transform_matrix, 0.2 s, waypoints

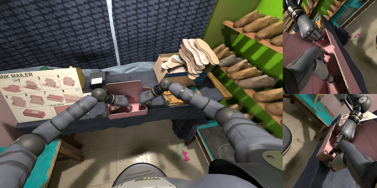R 505 -100 780, 7 7 -100, 2 100 7, 7, tips 15 29 124, 17 56 122, 7 45 62, -10 43 56, -22 41 51. L 520 36 765, 15 1 -99, -7 100 0, 62, tips 12 5 124, 14 -100 125, 6 -44 73, -10 -41 65, -21 -40 58. Base. Head -10 50. Camera 122 -13 1375, 64 -11 -76, -17 -98 0
right matrix: -0.997 0.021 0.071 0.505 0.026 0.997 0.068 -0.100 -0.069 0.069 -0.995 0.780; gripper: 0.007; thumb: 0.015 0.029 0.124; index: 0.017 0.056 0.122; middle: 0.007 0.045 0.062; ring: -0.010 0.043 0.056; little: -0.022 0.041 0.051
left matrix: -0.986 -0.069 0.151 0.520 -0.068 0.998 0.011 0.036 -0.152 0.001 -0.988 0.765; gripper: 0.062; thumb: 0.012 0.005 0.124; index: 0.014 -0.100 0.125; middle: 0.006 -0.044 0.073; ring: -0.010 -0.041 0.065; little: -0.021 -0.040 0.058
base: 0.000 0.000 0.000
head: -0.176 0.872

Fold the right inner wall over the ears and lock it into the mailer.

right matrix: -0.998 0.022 0.066 0.505 0.034 0.982 0.188 -0.103 -0.061 0.189 -0.980 0.776; gripper: 0.000; thumb: 0.020 0.069 0.104; index: 0.022 0.029 0.108; ring: -0.010 0.043 0.057
left matrix: -0.988 -0.068 0.141 0.520 -0.067 0.998 0.011 0.040 -0.141 0.002 -0.990 0.753; gripper: 0.059; thumb: 0.015 0.004 0.124; index: 0.014 -0.097 0.125
